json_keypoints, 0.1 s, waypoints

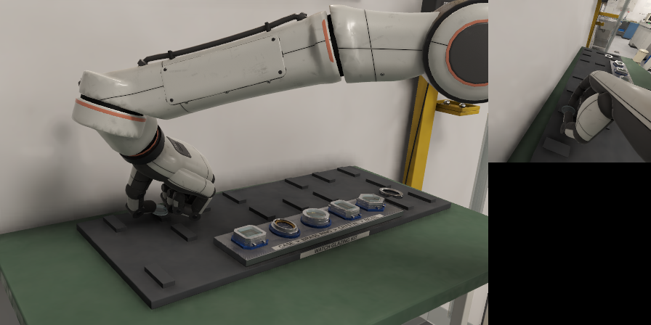R 575 589 20, 41 15 -90, 35 -94 0, 5, tips 25 47 154, 25 86 156, 9 61 98, -14 57 88, -30 57 79. Base. Camera -233 690 370, 91 -28 -30, -28 -96 5
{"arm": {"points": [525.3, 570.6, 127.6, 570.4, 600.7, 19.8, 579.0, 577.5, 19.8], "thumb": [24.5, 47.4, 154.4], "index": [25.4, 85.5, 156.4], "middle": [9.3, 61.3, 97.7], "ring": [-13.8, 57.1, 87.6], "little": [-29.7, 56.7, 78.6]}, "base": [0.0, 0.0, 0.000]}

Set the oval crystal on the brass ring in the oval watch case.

{"arm": {"points": [526.2, 571.2, 130.1, 571.1, 598.5, 21.7, 577.9, 579.7, 21.7], "thumb": [25.4, 55.7, 150.8], "index": [26.7, 77.2, 152.4], "middle": [9.3, 61.2, 91.9], "ring": [-14.2, 58.4, 81.8], "little": [-30.0, 58.2, 74.2]}, "base": [0.0, -0.3, 0.000]}
